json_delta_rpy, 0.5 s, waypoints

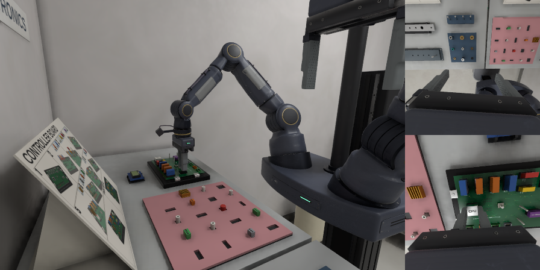R 475 -266 46, 0 0 -100, 10 -99 0, 25. L 392 289 358, 0 0 -100, 0 -100 0, 110. Base. Camera 686 510 347, -35 -91 -21, -94 35 1

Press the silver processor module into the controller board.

{"right": {"position": {"x": 0.0, "y": 0.8, "z": -8.8}, "rotation": {"roll": 0.0, "pitch": -0.1, "yaw": 0.0}, "grip": 0.00}, "left": {"position": {"x": -0.4, "y": 0.2, "z": 0.1}}, "base": {"forward": 0.0, "left": -0.1, "turn_left": 0.0}}
